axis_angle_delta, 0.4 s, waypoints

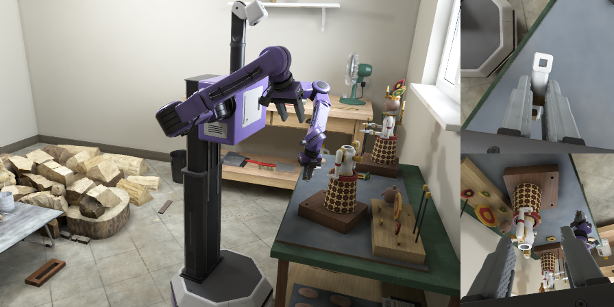R 403 -308 468, 17 49 -86, -98 17 -10, 50. L 343 168 74, -15 17 -97, 81 58 -3, 16. Base. Camera 740 -1403 750, -42 84 -34, 89 46 3

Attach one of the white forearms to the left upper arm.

right position: 0.0 0.0 0.0
left position: 1.7 -3.3 5.0; rotation: -0.17 -0.02 -0.98 38.5; gripper: 0.0
base: 0.0 0.0 0.0
